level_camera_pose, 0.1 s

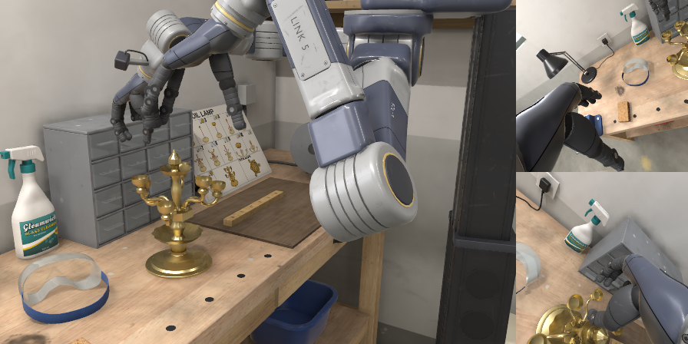R -259 222 1047, 6 100 5, -84 3 54, 46, tips 15 16 124, 24 77 125, 6 77 125, -10 40 65, -22 39 59. L -82 123 694, 0 100 0, 96 0 -28, 96, tips 15 12 123, 21 -106 124, 4 -106 125, -13 -107 122, -28 -104 102. Base. Camera 536, 0 28 96, 100 0 0
R435555512506600505416503554046t500500500i500500500m500500500r500500500l500500500 L480531423500600500596500472096t500500500i500500500m500500500r500500500l500500500 B500500500

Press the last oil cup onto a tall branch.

R435555512506600505416503554047t500498500i500503500m500502500r500500501l500500499
